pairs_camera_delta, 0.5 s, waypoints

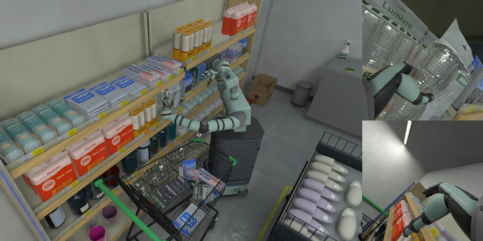R 160 -257 1626, -59 81 -1, -45 -34 -82, 81, tips 13 -10 103, 18 89 104, 3 90 105. L -83 -171 1969, 57 -39 73, 80 48 -37, 29, tips 11 -15 104, 17 -56 105, 4 -59 106. Camera 2261, 3 -78 -62

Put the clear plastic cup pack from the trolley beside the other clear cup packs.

R: position x=+0 y=+0 z=+0 thumb thumb_x=+0 thumb_y=+0 thumb_z=+0 | L: position x=-1 y=+0 z=+2 rotation rx=-0.9 ry=+0.7 rz=-0.6 grip=-15 thumb thumb_x=+3 thumb_y=-20 thumb_z=-4 index index_x=+0 index_y=+11 index_z=-3 middle middle_x=+0 middle_y=+8 middle_z=-2
